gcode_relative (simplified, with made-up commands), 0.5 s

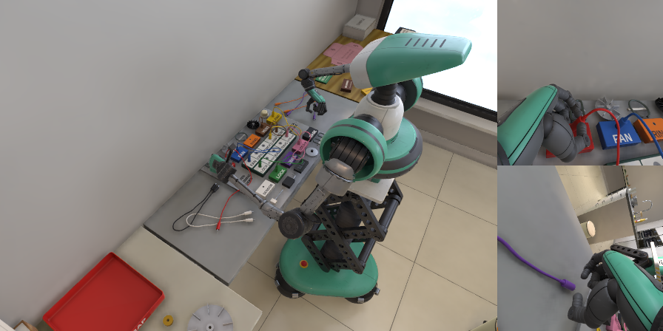R 363 -352 848, -6 43 -90, -99 -16 0, 15, tips 17 26 106, 17 68 108, 7 44 74, -10 40 66, -22 39 59. L 539 194 878, 8 -75 -66, -99 -13 3, 2, tips 18 -34 107, 19 -58 108, 6 -45 63, -11 -43 56, -22 -42 51. Base. Camera -98 951 1942, 37 -55 -75, -83 -56 0

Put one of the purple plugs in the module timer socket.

T1 G91 G1 X0.5 Y-2.4 Z-26.6 A0.0 B0.0 C1.5 S15.2
T2 G91 G1 X3.5 Y-2.1 Z-9.1 A0.0 B0.0 C0.0 S0.0
T2 M100 (thumb) -0.4 2.0 0.9
T2 M100 (index) -0.9 -2.1 1.1
